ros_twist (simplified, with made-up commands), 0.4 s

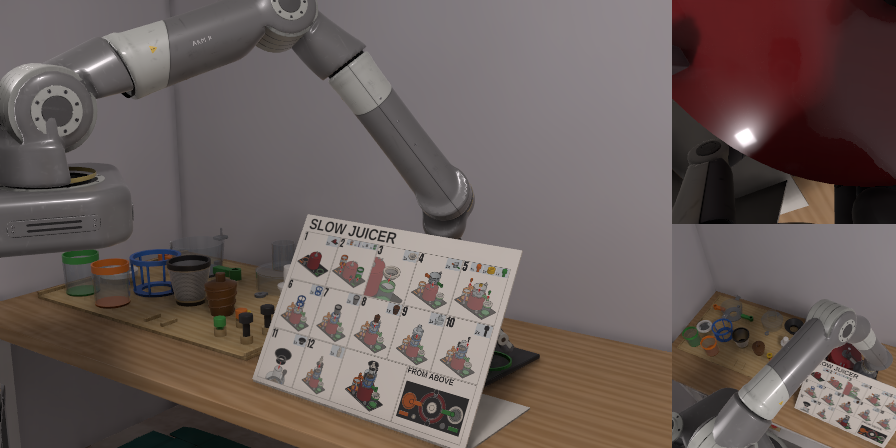R 668 5 37, -1 5 -100, 100 5 -1, 38, tips 0 -32 176, 30 119 162, 0 29 178, -30 117 163. Base. Camera 63 -1300 595, 30 93 -22, 95 -31 -2

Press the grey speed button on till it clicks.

twist: {linear: {x: -0.003, y: 0.000, z: 0.036}, angular: {x: 0.00, y: 0.00, z: 0.00}}
gripper: {position: 0.038}
thumb: {thumb_x: 0.000, thumb_y: 0.000, thumb_z: 0.000}
index: {index_x: 0.000, index_y: -0.002, index_z: 0.002}
middle: {middle_x: 0.000, middle_y: 0.000, middle_z: 0.000}
ring: {ring_x: 0.000, ring_y: 0.012, ring_z: -0.011}
cmd_vel: {linear: {x: 0.000, y: 0.000}, angular: {z: 0.000}}
